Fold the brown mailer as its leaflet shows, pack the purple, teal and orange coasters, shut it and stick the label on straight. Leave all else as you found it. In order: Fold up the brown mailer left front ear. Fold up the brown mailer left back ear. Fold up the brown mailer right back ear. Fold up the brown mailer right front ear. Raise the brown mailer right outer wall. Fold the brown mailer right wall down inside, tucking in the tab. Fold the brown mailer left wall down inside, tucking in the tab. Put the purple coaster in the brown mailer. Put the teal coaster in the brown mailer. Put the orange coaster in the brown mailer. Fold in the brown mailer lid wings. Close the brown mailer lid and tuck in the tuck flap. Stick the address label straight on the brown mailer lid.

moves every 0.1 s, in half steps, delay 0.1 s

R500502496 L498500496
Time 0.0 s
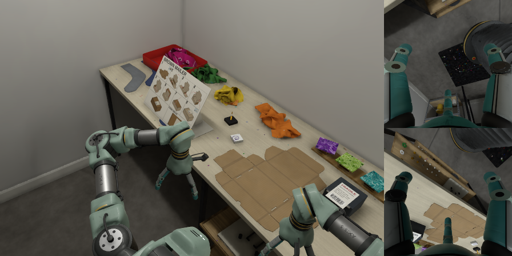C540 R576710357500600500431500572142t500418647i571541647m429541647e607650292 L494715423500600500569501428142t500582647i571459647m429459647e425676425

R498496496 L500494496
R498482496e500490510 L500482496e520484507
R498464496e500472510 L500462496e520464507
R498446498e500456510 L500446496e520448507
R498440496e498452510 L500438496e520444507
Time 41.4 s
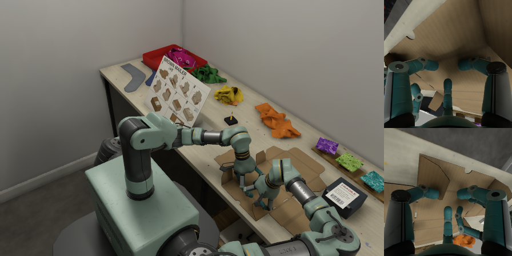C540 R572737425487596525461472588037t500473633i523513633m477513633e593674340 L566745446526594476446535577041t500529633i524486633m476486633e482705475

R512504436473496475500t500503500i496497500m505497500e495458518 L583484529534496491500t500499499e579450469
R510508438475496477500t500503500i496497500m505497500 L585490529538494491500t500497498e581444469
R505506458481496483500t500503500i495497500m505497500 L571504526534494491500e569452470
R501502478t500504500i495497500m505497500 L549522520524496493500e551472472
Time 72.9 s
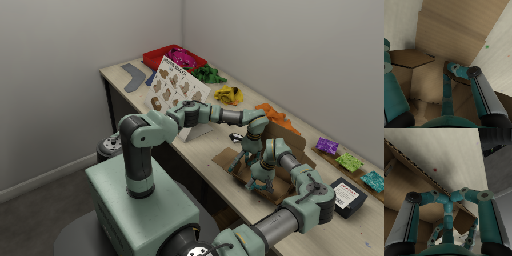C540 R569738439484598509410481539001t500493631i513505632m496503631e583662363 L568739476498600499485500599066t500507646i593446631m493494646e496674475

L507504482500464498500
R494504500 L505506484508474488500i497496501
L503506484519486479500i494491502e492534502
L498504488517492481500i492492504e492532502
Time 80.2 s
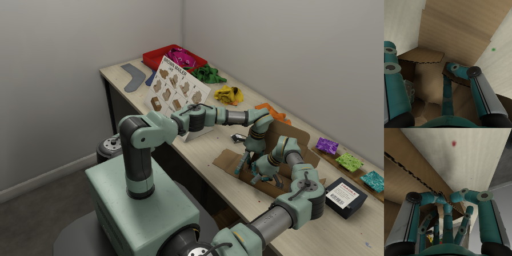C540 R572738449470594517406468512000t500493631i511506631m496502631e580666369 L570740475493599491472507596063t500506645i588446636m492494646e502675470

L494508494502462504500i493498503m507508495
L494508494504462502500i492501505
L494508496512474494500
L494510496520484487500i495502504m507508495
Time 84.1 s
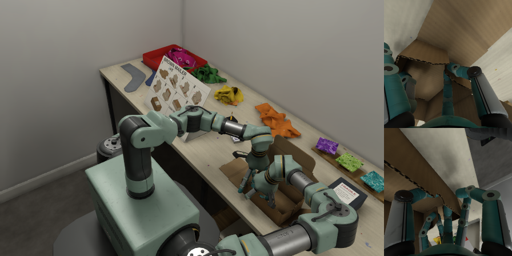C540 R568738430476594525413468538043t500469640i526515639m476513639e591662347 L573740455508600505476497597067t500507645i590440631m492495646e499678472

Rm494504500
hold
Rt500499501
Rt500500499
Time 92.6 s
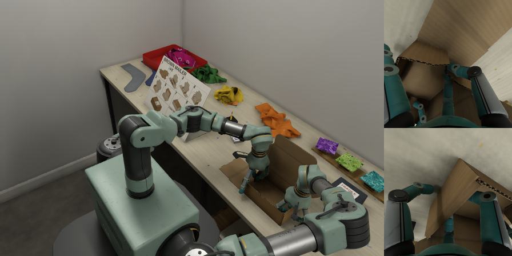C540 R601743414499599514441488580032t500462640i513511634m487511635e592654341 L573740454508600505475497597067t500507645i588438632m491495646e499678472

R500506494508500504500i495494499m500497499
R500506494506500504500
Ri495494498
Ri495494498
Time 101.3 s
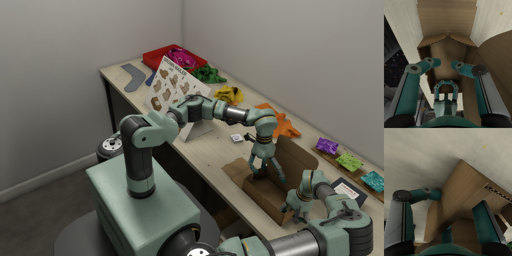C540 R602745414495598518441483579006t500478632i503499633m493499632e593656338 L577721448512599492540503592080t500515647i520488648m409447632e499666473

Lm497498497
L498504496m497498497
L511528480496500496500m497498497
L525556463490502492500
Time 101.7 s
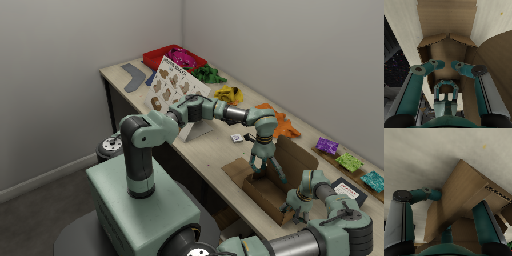C540 R602745414495598518441483579006t500478632i503499633m493499632e593656338 L577721448512599492540503592077t500515647i514492647m406446630e499666473

L536576449486504490500
L538574447486504490500
L532556453490502492500
L525536459492500494500
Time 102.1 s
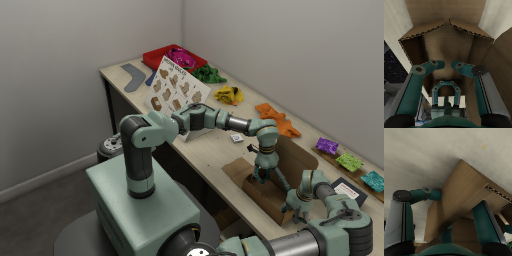C540 R602745414495598518441483579005t500478632i503499633m493499632e593656338 L583732441517597485542507591079t500515647i513492647m404444628e503675469

L519524465
L517520467496500496500
L511514476
hold
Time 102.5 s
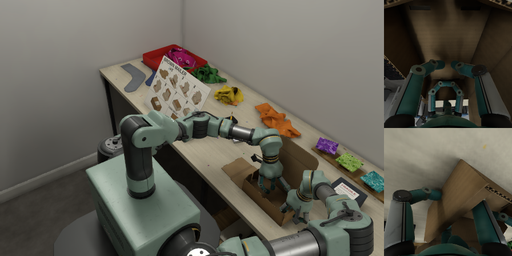C540 R602745414495598518441482579005t500478632i503499633m493499632e593656337 L587738435519596481542509590078t500515647i513492647m404445628e506680465

hold
hold
L496502496
L496506494502500500500
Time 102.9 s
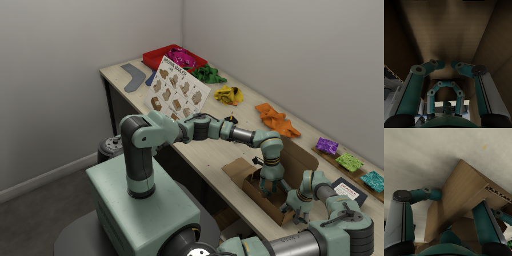C540 R602745414495598519441482579005t500478632i503499633m493499632e593656337 L588739434520596480542510590078t500515647i513492647m404445628e506681464

R496504500 L494514496508500506500
R496506500 L492520500516500511500
R496510500 L490526504522500515500m499499498
R496512500 L488534506525500519500m500499500
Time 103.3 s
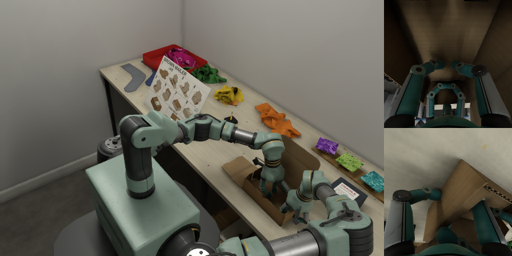C540 R602745414495598518441482579006t500478632i503499632m493499632e593656337 L589740433518597484542507591081t500515647i513492647m400443625e508681463

L488542508527498521500m504500504
L488546506527500521500m505500505
L490544502523500519500m505499505
Lt500501501i505503501
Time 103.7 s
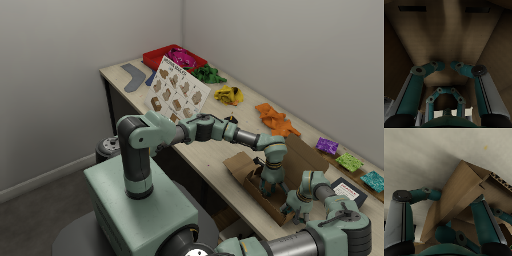C540 R602745413496598518441483579006t500478631i503499632m493499632e593657338 L588741435514599492541502591084t500514646i510491646m395439617e510678460

Lt500503502i508504502
Lt500505503i511505503m504502506
Lt500507503i513504503m503505506
Lt500509503i513501504m501507506
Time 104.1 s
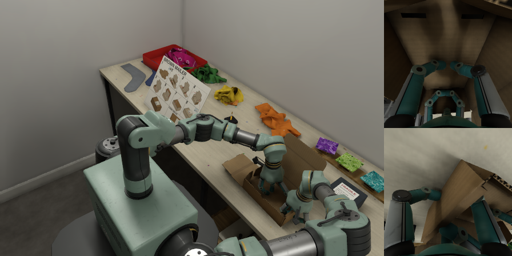C540 R602745413496598518441483579006t500478631i503499632m493499632e593657338 L587742437514599492540502591083t500514647i513495646m396437617e510679460

hold
L492534486
R494508502 L492520488506502508500
R494506502 L490502492496502500500
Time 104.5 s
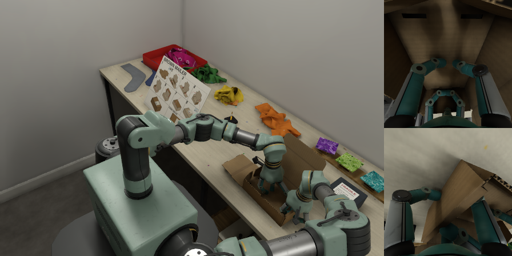C540 R602745413496598518441483579006t500478631i503499632m493499632e593657338 L587742436514599492541502591088t500519648i516497647m396439618e510679460

R494502502 L486480504488500496500t500493498i495493500m503501504e488512512
R494500500 L477452519490500496500t500493497i492494498m505499504e481494521
L467430539498500500500i490495497m506496503e481470525
L454422552508500504500t500499499i497499498m503500502
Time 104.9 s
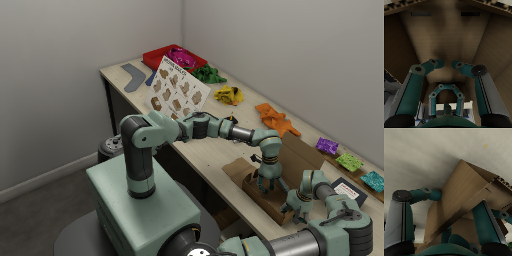C540 R602745414495598518441483579005t500478631i503499633m493499632e593656338 L586738438518597483542508590082t500515647i514492647m400442624e505680465

L450414560514498508500i500501500m502502502
L448416560516498511500m498502500
R496500498 L463442543i501501501
L479472519m499500499
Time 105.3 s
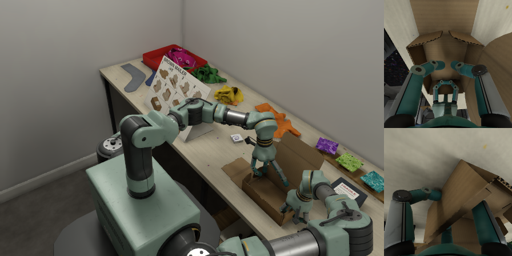C540 R602745414495598518441483579005t500478631i503499633m493499632e593656338 L579725447515598490541504591079t500515646i513492646m403443627e500669472

L492496504
Lm498498497
hold
Lm496498496
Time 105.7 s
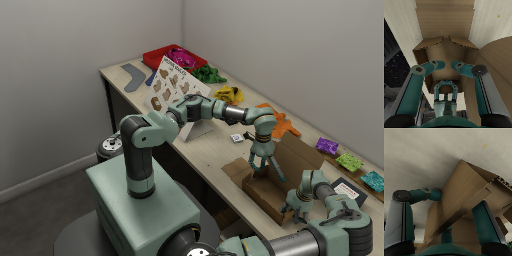C540 R602745414495598518441483579005t500478631i503499633m493500632e593656338 L576721450513599492541502591079t500515646i513492647m404444629e498666474

Lm496498495
hold
Lm500500499
R494498498 Lm502501502
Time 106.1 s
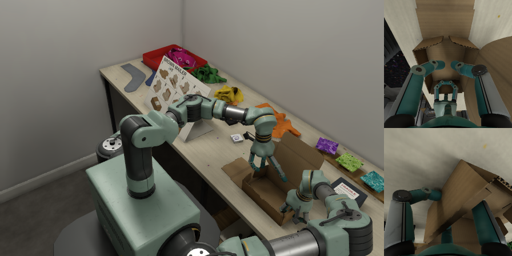C540 R602745414495598518441483579005t500478631i503499633m493499632e593656338 L576721450513599492541502591080t500515646i513492647m401443626e498666474

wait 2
R496500498
hold
Lt500508499i505497499m508505508
Li509495502m510506510
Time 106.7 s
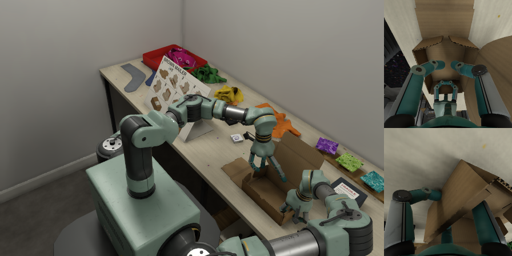C540 R601745414495598518441483579005t500478631i503499633m493500632e593656338 L576721450513599492541502591080t500515646i513492647m402443626e498666474

Lt500509500i512493504m510506510
Lt500512501i512493504m511506509
Lt500513501i512493503m511507508
Lt500512501i513493502m512507508
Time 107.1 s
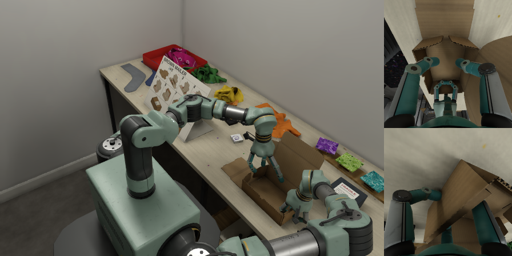C540 R601745414495598518441483579005t500478631i503499633m493500632e593656338 L576721450513599492541502591089t500528646i526485650m415451638e498666474

Lt500509500i513493501m512507507
Lt500505500i513493501m512507506
Li513493500m512507506
Li513493500m513507505
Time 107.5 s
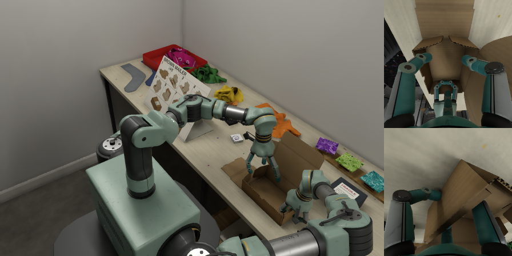C540 R601745414495598518441483579005t500478631i503499633m493500632e593656338 L576721450513599492541502591096t500539647i538478652m427458646e498666474

Li513493499m513507504
Li513493498m511506503
Li513493497m509505502
Li513492497m507504501
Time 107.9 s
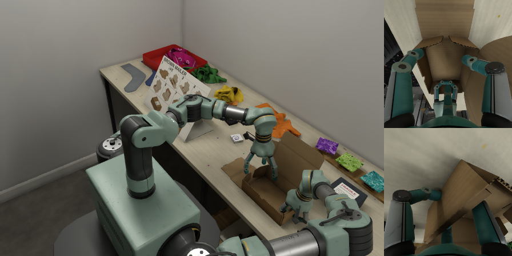C540 R601745414495598518441483579005t500478631i503499633m493500632e593656338 L576721450513599492541502591097t500539647i555468651m443467651e498666474

L496500502500496502500i512492496m505503500
L496498508502490504500i512493495m504503500
R496500500 L495496516502484506500i512493495m504503500
L495494518504480508500i512493494m504503500
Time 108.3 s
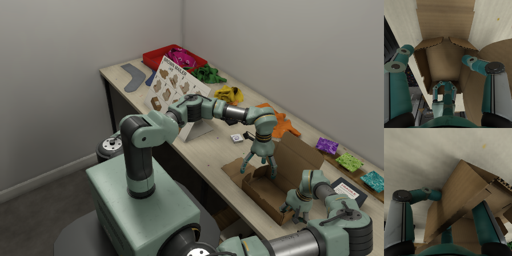C540 R601745414495598518441483579005t500478631i503499633m493500632e593656338 L576721451511599492538503593103t500539647i570460646m449471652e499666473

L493494520504478508500i512493493m504502499
L493496520504478508500i512493492m504502499
L493496520504478508500i511494492m504502499
L495496520502478510500i511494491m504502499
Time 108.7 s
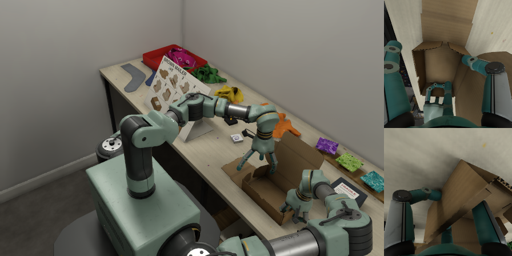C540 R601745414495598518441483579005t500478631i503499633m493500632e593656338 L576720455508600495527502596109t500539647i582452640m454473651e500664473

L495494518502478508500i510494491m504502499
L493496518502478508500i508495493m504502499
L494498514504484506500t500499500m504502499
L494500508502490504500m504502498
